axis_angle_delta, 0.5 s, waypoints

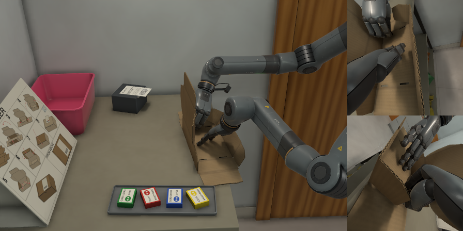R 636 -91 800, 39 19 -90, -28 96 8, 0, tips 16 37 122, 24 50 123, 6 51 122, -13 57 119. L 496 43 791, -14 13 -98, -77 61 19, 29, tips 58 -103 74, 33 -143 97, 6 -153 101, -22 -142 100. Base. Camera 314 1142 1577, 27 -82 -50, -95 -30 -3

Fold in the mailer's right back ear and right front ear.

right position: 0.2 0.0 -1.6; rotation: -0.65 0.69 0.31 0.9; thumb: 0.6 3.6 -2.0; index: -0.1 -1.8 -0.9; middle: 0.0 -0.7 -0.4; ring: 0.0 0.0 0.0
left position: 0.6 0.2 0.9; rotation: 0.48 0.87 -0.07 4.9; gripper: 1.6; thumb: 0.0 0.0 0.0; index: 0.0 0.0 0.0; middle: 0.0 2.6 2.1; ring: -0.1 -0.3 -0.5
base: 0.0 0.0 0.1
